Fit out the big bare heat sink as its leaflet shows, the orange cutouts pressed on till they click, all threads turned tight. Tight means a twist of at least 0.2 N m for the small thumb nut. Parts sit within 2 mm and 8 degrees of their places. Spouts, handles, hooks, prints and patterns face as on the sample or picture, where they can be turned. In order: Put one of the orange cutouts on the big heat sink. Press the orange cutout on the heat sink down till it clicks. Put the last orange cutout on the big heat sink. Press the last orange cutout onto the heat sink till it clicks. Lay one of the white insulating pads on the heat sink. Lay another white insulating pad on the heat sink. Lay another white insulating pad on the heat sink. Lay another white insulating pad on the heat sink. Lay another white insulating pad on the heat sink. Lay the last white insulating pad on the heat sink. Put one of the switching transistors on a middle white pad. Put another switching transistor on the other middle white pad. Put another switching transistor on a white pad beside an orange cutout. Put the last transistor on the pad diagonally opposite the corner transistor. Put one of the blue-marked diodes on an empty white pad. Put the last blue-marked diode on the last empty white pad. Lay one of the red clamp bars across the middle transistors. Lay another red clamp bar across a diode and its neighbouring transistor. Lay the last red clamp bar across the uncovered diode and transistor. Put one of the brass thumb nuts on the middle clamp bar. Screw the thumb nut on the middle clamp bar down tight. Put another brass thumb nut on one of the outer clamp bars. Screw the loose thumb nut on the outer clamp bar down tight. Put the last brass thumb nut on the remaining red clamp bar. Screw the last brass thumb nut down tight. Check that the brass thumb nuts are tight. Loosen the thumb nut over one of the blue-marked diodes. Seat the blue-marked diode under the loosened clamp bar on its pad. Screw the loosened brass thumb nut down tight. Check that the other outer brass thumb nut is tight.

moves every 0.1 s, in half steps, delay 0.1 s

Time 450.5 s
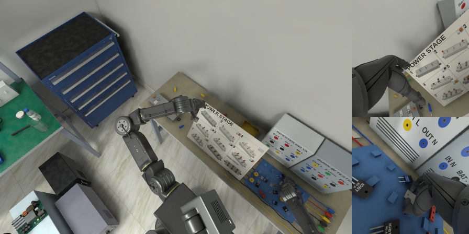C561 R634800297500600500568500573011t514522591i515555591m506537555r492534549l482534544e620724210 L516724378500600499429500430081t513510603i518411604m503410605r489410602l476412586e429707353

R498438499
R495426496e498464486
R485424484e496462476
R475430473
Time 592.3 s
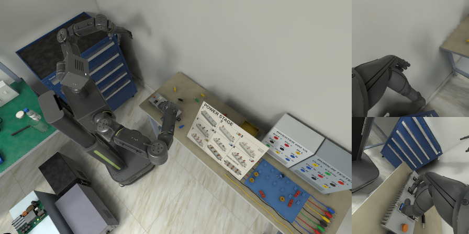C561 R463778411509599509430500571014t515520590i514558592m505537562r492534555l482533550e465719322 L402724525500600499417500445081t513510603i518411604m503410605r489410602l476412586e311706517

hold
R493500496
hold
hold
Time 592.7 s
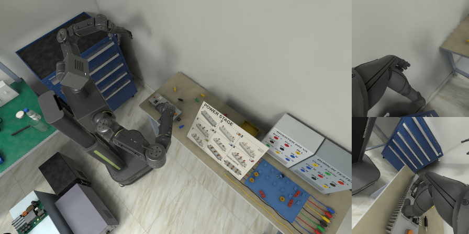C561 R460778409509599509430500571014t515520590i514558592m505537562r492534555l482533550e463720319 L402724525500600500417500445081t513510603i518411604m503410605r489410602l476412586e311706517

R499490498
R499482498
R499472498
R498472500
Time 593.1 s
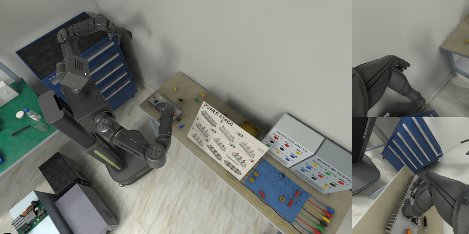C561 R460776409509599509430500571014t515520590i514558592m505537562r492534555l482533550e463720319 L402724525500600500417500445081t513510603i518411604m503410605r489410602l476412586e311706517

R498478500
hold
hold
hold
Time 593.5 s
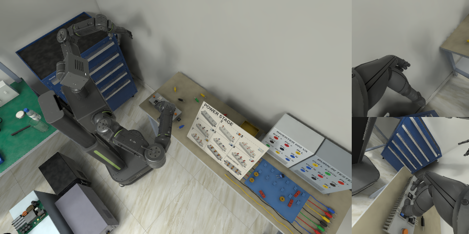C561 R460773409509599509430500571014t515520590i514558592m505537562r492534555l482533550e462719318 L402724525500600500417500445081t513510603i518411604m503410605r489410602l476412586e311706517

hold
B500497500
B500492501
B501486502
B502480503
R502500494500500500500 B502474503
